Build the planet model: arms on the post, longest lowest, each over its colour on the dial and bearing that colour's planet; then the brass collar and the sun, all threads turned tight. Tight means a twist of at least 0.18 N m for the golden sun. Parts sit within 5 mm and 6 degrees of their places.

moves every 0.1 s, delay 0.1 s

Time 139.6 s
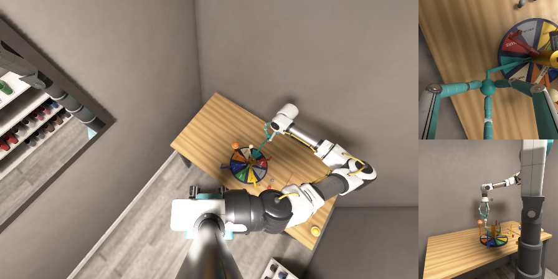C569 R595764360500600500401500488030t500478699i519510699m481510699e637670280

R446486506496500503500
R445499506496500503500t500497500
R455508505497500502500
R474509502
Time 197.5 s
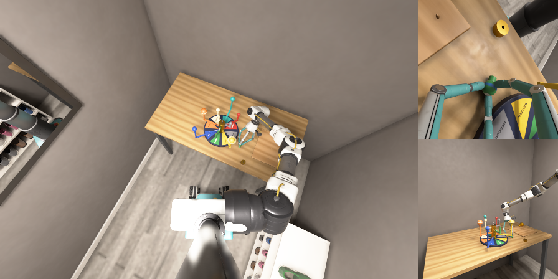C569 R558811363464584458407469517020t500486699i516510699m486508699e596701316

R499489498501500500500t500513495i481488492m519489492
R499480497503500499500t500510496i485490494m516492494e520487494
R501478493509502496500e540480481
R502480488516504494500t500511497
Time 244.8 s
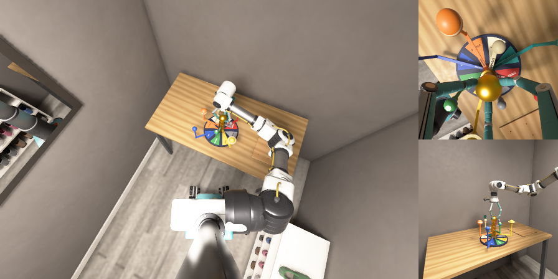C569 R522762391500600500599500489044t500472699i525515699m476514699e584701323

R499499499500528499500
hold
hold
R499499499
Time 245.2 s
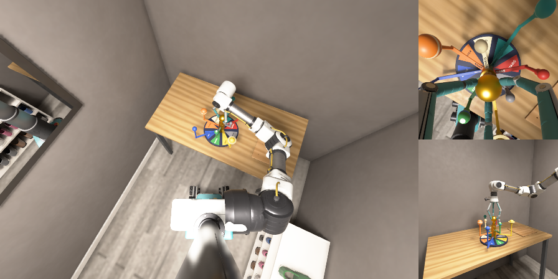C569 R522762391500600500594500465044t500472699i526515699m476514699e583703323

hold
Rt500511497i486491496m513491496
R499499499500498500500t500501500i500500501m500500501
R499499499500495500500t500499500i501500500m499500500
R500498500500490500500t500499500i501500500m499501500e505494502
R500498500500477500500t500498499i501500499m499501499
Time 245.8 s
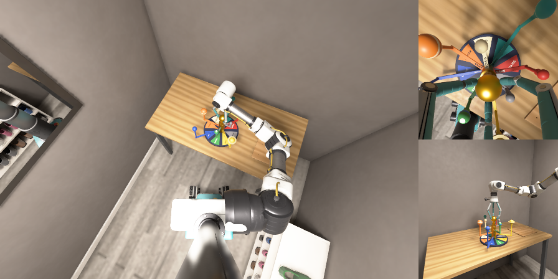C569 R522762391500600500594500467048t500470699i527516700m474515700e583702323

R500498500500458500500t500498500i502501500m498501500
R499498499500442501500t500493500i505503500m495503500
R499498499500433501500t500494501m495503500e511482506
R499499499500430500500m496502500
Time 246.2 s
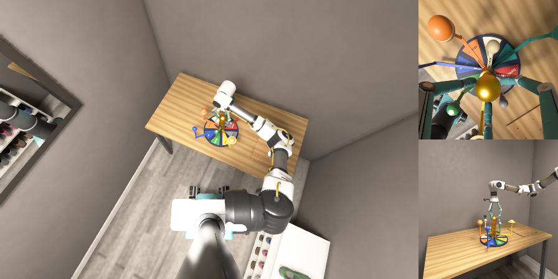C569 R523762391500600500599500516057t500464699i531518700m470517699e586698324

R499499499500429500500
R499499499500429500500
R499499498500428500500e507482505
R499498499500428500500
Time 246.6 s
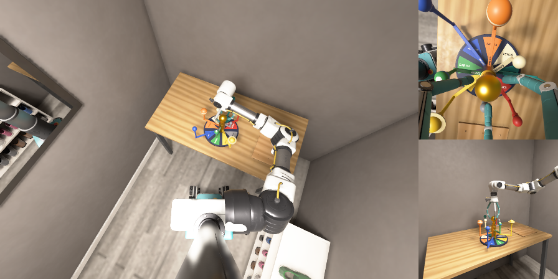C569 R523762391500600500565500576062t500462700i532519700m468519699e588693326

R499499499500428500500
R499499499500429500500
R499499499499429500500
R499498499500429500500e504485505
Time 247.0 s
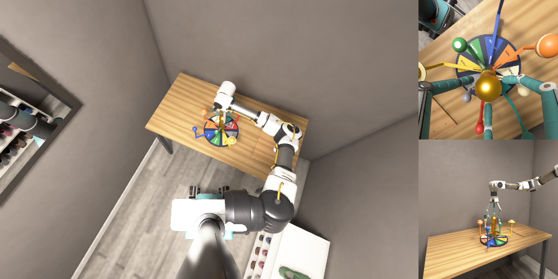C569 R523762391500600500489500599062t500462700i532519700m468519699e589688327

R499499498499428500500
R499498499500428500500
R499499499500428500500
R499498499500428500500
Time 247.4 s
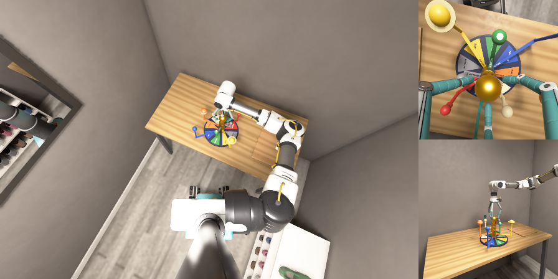C569 R522762391500600500420500560062t500462700i532519700m468519699e590684329

R499499499500428500500e503486503
R499498499500429500500
R499499499500429500500
R499499499500429500500
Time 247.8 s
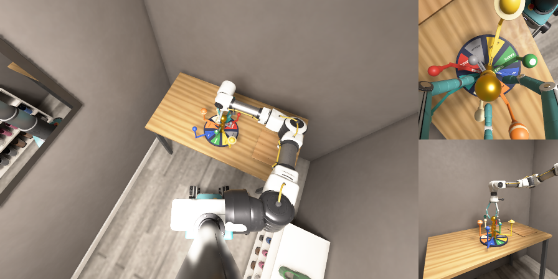C569 R522762391500600500404500473062t500462700i532519700m468519699e591679330

R499499498500428500500
R499499499500428500500
R499498499500428500500e500490503
R499498499500428500500
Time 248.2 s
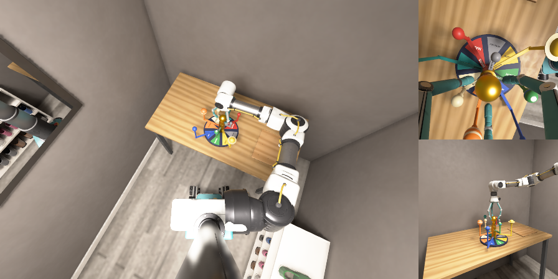C569 R522762391500600500454500411062t500462700i532519700m468519699e591676331

R499499499500428500500
R499499499500428500500e501489502
R499499498500429500500
R499498499500441500500
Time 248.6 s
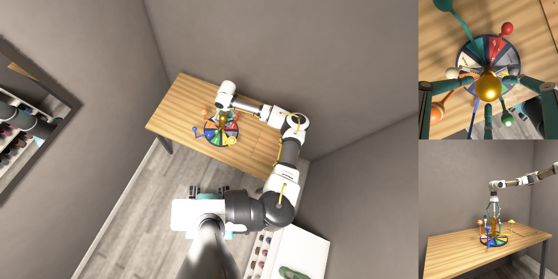C569 R523762391500600500534500406062t500462700i532519700m468519699e591672332

R499498499500462500500
R499499499
hold
Rt500505500i496497500m504498500
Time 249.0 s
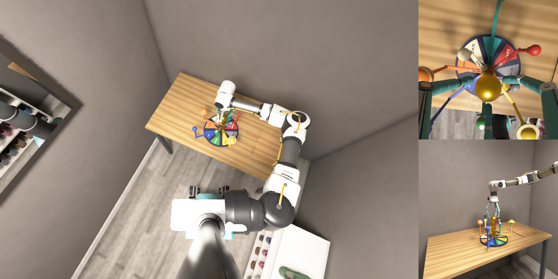C569 R522761391500600500570500428062t500462700i532519700m468519699e591671332

hold
Rt500505500i496497500m504498500
Rt500505500i495498500m504498500
Rt500505500i495498500m504498500
